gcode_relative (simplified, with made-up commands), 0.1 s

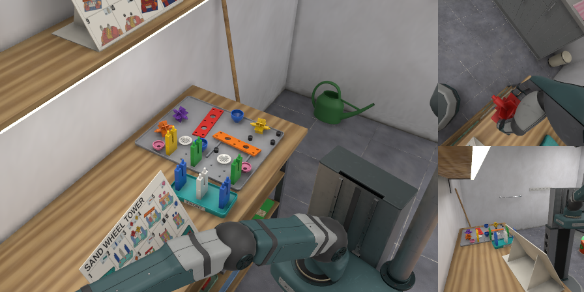R 659 -154 339, -55 -22 -81, 76 28 -59, 40, tips 15 17 124, 21 75 125, 4 69 125. Base. Camera 799 297 1332, -56 -51 -66, -69 72 3

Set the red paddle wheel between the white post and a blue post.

G91 G1 X-5.9 Y-18.8 Z0.0 A0.0 B0.0 C-4.1 S25.3
